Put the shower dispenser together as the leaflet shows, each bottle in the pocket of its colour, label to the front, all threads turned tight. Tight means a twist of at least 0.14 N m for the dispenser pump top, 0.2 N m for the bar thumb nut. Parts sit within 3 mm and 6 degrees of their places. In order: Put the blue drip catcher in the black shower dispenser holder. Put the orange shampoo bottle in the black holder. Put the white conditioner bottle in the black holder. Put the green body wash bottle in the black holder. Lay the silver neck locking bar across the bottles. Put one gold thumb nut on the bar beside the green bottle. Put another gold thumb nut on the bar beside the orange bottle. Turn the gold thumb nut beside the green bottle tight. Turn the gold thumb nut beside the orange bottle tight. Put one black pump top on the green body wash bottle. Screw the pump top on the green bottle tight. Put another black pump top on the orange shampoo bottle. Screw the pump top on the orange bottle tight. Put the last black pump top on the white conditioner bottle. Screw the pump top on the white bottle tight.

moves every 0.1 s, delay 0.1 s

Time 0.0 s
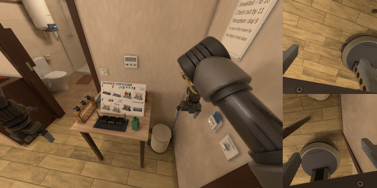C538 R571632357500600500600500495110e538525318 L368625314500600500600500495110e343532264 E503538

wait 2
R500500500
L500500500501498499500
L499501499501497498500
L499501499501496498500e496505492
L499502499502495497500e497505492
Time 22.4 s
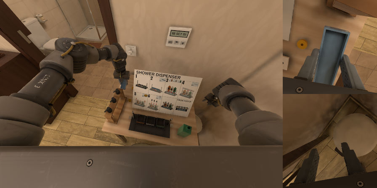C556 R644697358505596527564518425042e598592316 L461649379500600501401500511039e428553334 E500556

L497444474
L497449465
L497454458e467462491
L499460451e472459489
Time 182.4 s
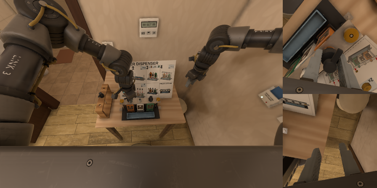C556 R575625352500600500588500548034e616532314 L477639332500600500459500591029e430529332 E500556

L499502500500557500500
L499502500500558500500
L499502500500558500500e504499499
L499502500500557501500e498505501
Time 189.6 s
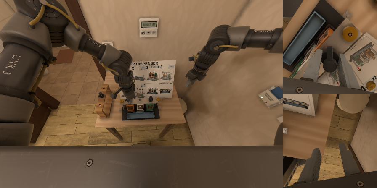C556 R575625352500600500588500548034e616532314 L477639332500600500459500591029e430529332 E500556

L499500500500562500500
L499500500500562500500e500503500
L499500500501562500500
L500501500500562500500
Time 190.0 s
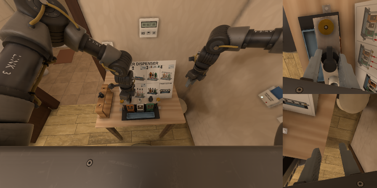C556 R575625352500600500588500548034e616532314 L477639332501600500549500587029e430529331 E500556

L500501500500562500500
L500500500500562501500
L500501500500563500500
L499500500500549500500
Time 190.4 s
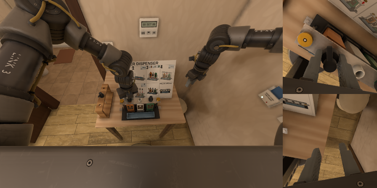C556 R575625352500600500588500548034e616532314 L477639332500600500598500522029e433526331 E500556

L499500500500527500500
hold
hold
hold
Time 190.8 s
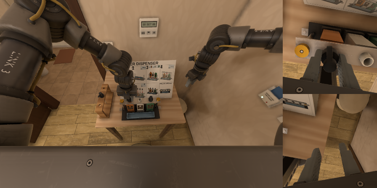C556 R575625352500600500588500548034e616532314 L477639332501600500600499498029e434525330 E500556

L500500500500500501540
hold
hold
hold
hold
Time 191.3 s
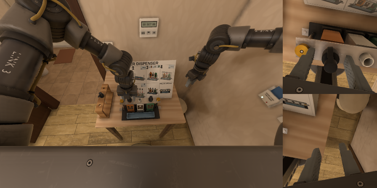C556 R575625352500600500588500548034e616532314 L477639332500600500600500498061e434525330 E500556

hold
L500500499500488500500
L500500499500467500500
L500500500500450500500e494506502
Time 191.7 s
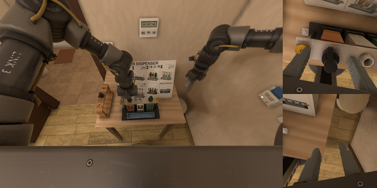C556 R575625352500600500588500548034e616532314 L477639332500600500600500509069e433526331 E500556

L499500500500443500500
L499499500500441500500
L500500500500440500500
L500500500500440500500
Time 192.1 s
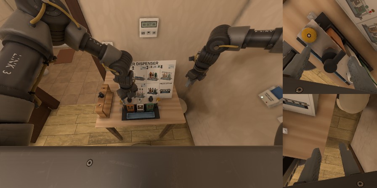C556 R575625352500600500588500548034e616532314 L477639332500600500566500575069e430529332 E500556

L500500500500441500500e493509502
L499500500500441500500
L500499500501441500500
L500500499501441500500e496507501
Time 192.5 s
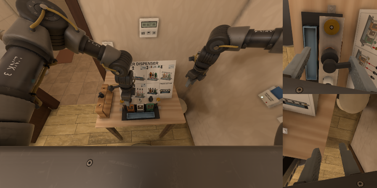C556 R575625352500600500588500548034e616532314 L477640332500600500492500600069e428533332 E500556

L500500499500441500500
L500500500500441500500
L500499500500441500500
L500500500500441500500
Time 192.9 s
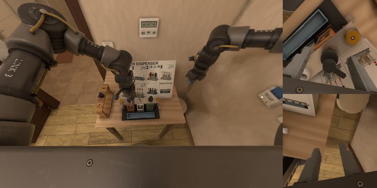C556 R575625352500600500588500548034e616532314 L477639332500600500430500571069e426536333 E500556

L500500500500440500500e496508501
L500500500500441500500
L500500500500441500500
L500499500500441500471
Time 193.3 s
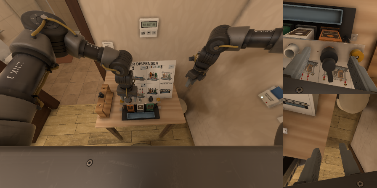C556 R575625352500600500588500548034e616532314 L477640332500600500401500489069e424541333 E500556

L500500500500441500500e496508501
L500500500500453500460
L500500500500474500460
L500500499500491500460
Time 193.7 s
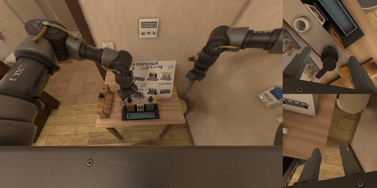C556 R575626352500600500588500548034e616533314 L477640332500600500431500428069e423544333 E500556

hold
hold
hold
L500500500500500500460
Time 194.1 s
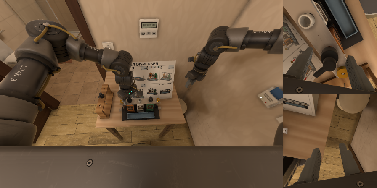C556 R575626352500600500588500548034e616533314 L477640332500600500433500426046e423544333 E500556

L500500500500500500461
hold
hold
L500500500500512500500
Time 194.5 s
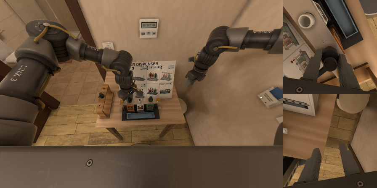C556 R575626352500600500588500548034e616533314 L477640332500600500433500426029e423544333 E500556

L500500500500533500500
L500500499500551500500
L500500499500558500500e505489499
L500500499500559500500
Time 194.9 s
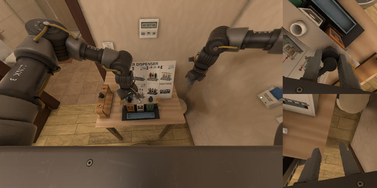C556 R575626352500600500588500548034e616533314 L477640332500600500411500455029e423543333 E500556

L499500500500559500500
L499500500500560500500
L499500500500560500500e505491499
L500500500500559500500
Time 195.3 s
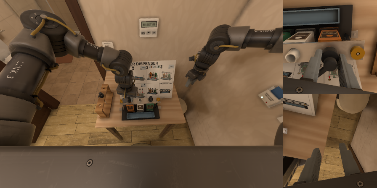C556 R575625352500600500588500548034e616532314 L477639332500600500405500533029e425538333 E500556

L500500500500559501500
L499500500500559501500e506490499
L499500500500559500500
L499500499500560500500e507488498
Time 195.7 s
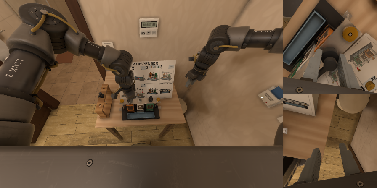C556 R575625352500600500588500548034e616532314 L477640332500600500457500590029e427535333 E500556

L499500499500560500500
L499500500500559500500
L499500500500559500500
L499500500500559500500e510489497
